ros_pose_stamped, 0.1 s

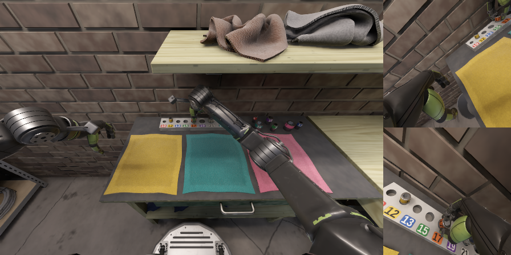R 602 -12 841, 0 1 -100, 100 -1 0, 17, tips 15 28 124, 24 61 125, 6 60 125, -10 43 56, -22 42 51. L 407 329 887, 0 1 -100, -100 1 0, 60, tips 15 -9 124, 24 -84 125, 6 -84 125, -10 -40 66, -22 -39 60. Base. Head 0 45. Camera 103 2 1278, 71 0 -71, 0 -100 0
right_pose: {position: {x: 0.6020, y: -0.0118, z: 0.8406}, orientation: {x: -0.709, y: -0.705, z: -0.002, w: 0.003}}
right_gripper: {position: 0.0175}
right_thumb: {thumb_x: 0.0148, thumb_y: 0.0284, thumb_z: 0.1241}
right_index: {index_x: 0.0237, index_y: 0.0613, index_z: 0.1251}
right_middle: {middle_x: 0.0058, middle_y: 0.0605, middle_z: 0.1247}
right_ring: {ring_x: -0.0101, ring_y: 0.0430, ring_z: 0.0559}
right_little: {little_x: -0.0219, little_y: 0.0420, little_z: 0.0508}
left_pose: {position: {x: 0.4072, y: 0.3293, z: 0.8873}, orientation: {x: -0.705, y: 0.709, z: 0.003, w: 0.002}}
left_gripper: {position: 0.0599}
left_thumb: {thumb_x: 0.0145, thumb_y: -0.0092, thumb_z: 0.1238}
left_index: {index_x: 0.0239, index_y: -0.0840, index_z: 0.1253}
left_middle: {middle_x: 0.0064, middle_y: -0.0842, middle_z: 0.1252}
left_ring: {ring_x: -0.0102, ring_y: -0.0403, ring_z: 0.0659}
left_little: {little_x: -0.0217, little_y: -0.0386, little_z: 0.0598}
base: {forward: 0.0000, left: 0.0000, turn_left: 0.000}
head: {pan: -0.001, tilt: 0.786}

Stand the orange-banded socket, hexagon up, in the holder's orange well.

right_pose: {position: {x: 0.6022, y: -0.0117, z: 0.8406}, orientation: {x: -0.709, y: -0.705, z: -0.002, w: 0.003}}
right_gripper: {position: 0.0037}
right_thumb: {thumb_x: 0.0153, thumb_y: 0.0304, thumb_z: 0.1236}
right_index: {index_x: 0.0232, index_y: 0.0603, index_z: 0.1246}
right_middle: {middle_x: 0.0058, middle_y: 0.0600, middle_z: 0.1243}
right_ring: {ring_x: -0.0104, ring_y: 0.0424, ring_z: 0.0561}
right_little: {little_x: -0.0214, little_y: 0.0416, little_z: 0.0511}
left_pose: {position: {x: 0.4072, y: 0.3294, z: 0.8873}, orientation: {x: -0.705, y: 0.709, z: 0.003, w: 0.002}}
left_thumb: {thumb_x: 0.0146, thumb_y: -0.0092, thumb_z: 0.1238}
left_index: {index_x: 0.0239, index_y: -0.0842, index_z: 0.1253}
left_middle: {middle_x: 0.0064, middle_y: -0.0843, middle_z: 0.1252}
left_ring: {ring_x: -0.0103, ring_y: -0.0402, ring_z: 0.0658}
left_little: {little_x: -0.0215, little_y: -0.0386, little_z: 0.0599}
head: {pan: -0.003, tilt: 0.785}
